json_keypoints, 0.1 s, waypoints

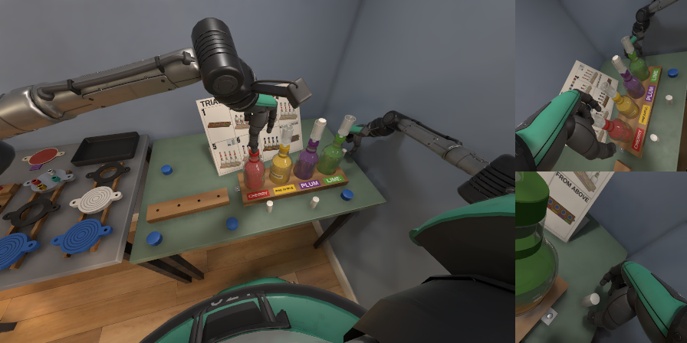R 549 -538 59, 0 0 -100, 99 16 0, 33, tips 15 14 124, 15 80 125, 6 44 74, -10 40 66, -21 39 59. L 413 -114 302, 1 -1 -100, -75 66 -1, 43, tips 15 -7 124, 15 -87 125, 6 -44 74, -10 -41 66, -21 -39 60. Base. Head -14 48. Camera 102 -20 573, 61 -17 -78, -24 -97 1
{"right": {"points": [548.9, -538.2, 179.3, 522.2, -542.3, 59.3, 575.0, -533.7, 59.2], "thumb": [14.9, 13.5, 124.2], "index": [14.8, 80.0, 125.5], "middle": [5.8, 43.9, 74.0], "ring": [-9.9, 40.5, 65.8], "little": [-21.0, 39.4, 59.1]}, "left": {"points": [411.7, -112.7, 422.3, 388.9, -93.2, 301.9, 436.3, -134.7, 302.7], "thumb": [14.5, -7.1, 124.5], "index": [14.7, -86.6, 125.1], "middle": [6.1, -43.5, 73.9], "ring": [-10.3, -40.6, 66.2], "little": [-21.5, -39.2, 59.6]}, "base": [0.0, 0.0, 0.000], "head": [-0.248, 0.831]}

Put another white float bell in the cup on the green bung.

{"right": {"points": [549.1, -538.2, 172.8, 524.0, -542.1, 52.9, 573.6, -534.1, 52.8], "thumb": [14.9, 16.5, 124.2], "index": [14.8, 77.0, 125.5], "middle": [5.7, 44.0, 73.7], "ring": [-10.0, 40.3, 65.1], "little": [-21.4, 39.3, 58.4]}, "left": {"points": [411.4, -113.6, 422.2, 388.7, -93.3, 301.9, 436.5, -134.6, 302.5], "thumb": [14.5, -7.2, 124.5], "index": [14.8, -86.2, 124.9], "middle": [6.2, -43.6, 73.7], "ring": [-10.4, -40.4, 65.4], "little": [-21.0, -39.6, 58.7]}, "base": [-0.1, 0.1, 0.001], "head": [-0.232, 0.832]}
